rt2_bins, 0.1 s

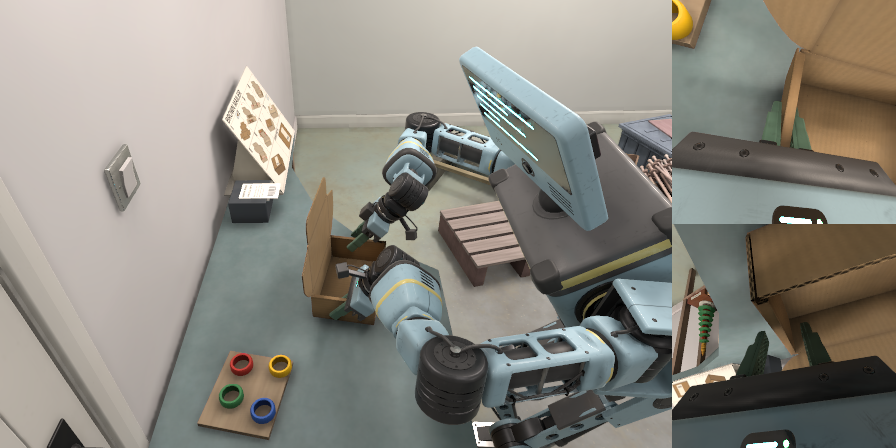R 528 -194 64, 60 -10 -79, 22 98 5, 44. L 574 14 28, 61 -12 -78, -18 -98 0, 9. Base. Camera 553 731 864, 2 -78 -63, -100 0 -2

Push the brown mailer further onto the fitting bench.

0 125 126 139 140 135 122 153 128 128 128 128 128 128 255 128 128 128
